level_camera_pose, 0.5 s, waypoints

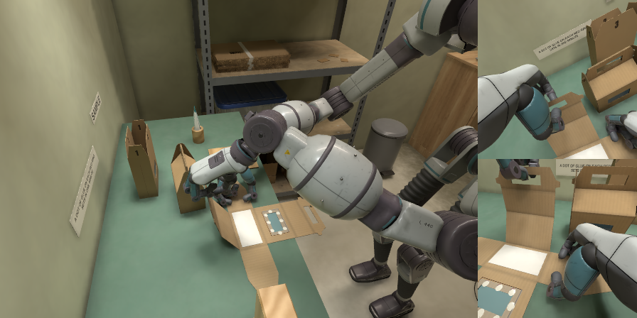R -3 697 645, 14 86 -49, -97 2 -24, 20, tips 25 29 132, 26 85 133, 9 54 91. L -74 545 532, -6 99 12, 97 3 25, 3, tips 24 -42 133, 26 -76 135, 9 -54 93. Base. Camera 697, 0 62 78, 100 0 0
R499674411514586451403502476020t500500500i500500500m500500500 L481636383494599512597503525003t500500500i500500500m500500500 B500500500

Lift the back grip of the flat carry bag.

R499677411514586451403503476022t499499501i499503502 L482635383491599512597505525000t500493500i500501499
